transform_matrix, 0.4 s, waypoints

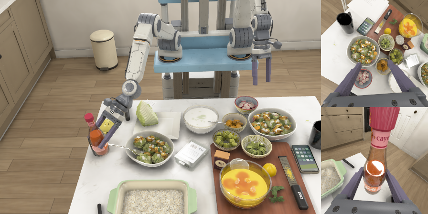R 911 -462 187, 57 -58 -58, -69 -73 5, 62. L 629 220 255, 42 4 -91, 60 -76 25, 80. Camera 1782 -124 1035, -78 -7 -62, -4 100 -6
right matrix: 0.448 -0.686 0.573 0.911 -0.368 -0.726 -0.581 -0.462 0.815 0.050 -0.577 0.187; gripper: 0.062
left matrix: 0.684 0.597 0.419 0.629 0.645 -0.764 0.037 0.220 0.342 0.245 -0.907 0.255; gripper: 0.080

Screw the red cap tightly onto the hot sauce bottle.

right matrix: 0.238 -0.872 0.428 0.935 -0.423 -0.490 -0.762 -0.513 0.874 0.000 -0.485 0.138; gripper: 0.051
